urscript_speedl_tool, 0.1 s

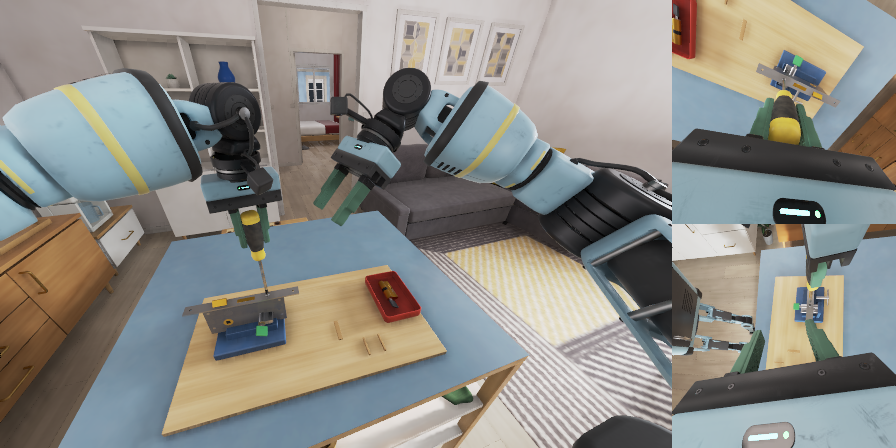R -10 170 341, -57 75 -32, -49 0 87, 58. L -151 231 344, 0 100 1, -90 1 -44, 29. Base. Camera 507, 0 51 86, 100 0 0

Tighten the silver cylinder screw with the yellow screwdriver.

speedl(in_tool([0.000, 0.000, 0.000, 0.00, 0.00, 0.00]), a=5) # right
rq_move(121) # right
speedl(in_tool([0.003, -0.003, -0.001, 0.00, 0.00, -2.00]), a=5) # left
rq_move(255) # left
set_base([0.000, 0.000, 0.00])
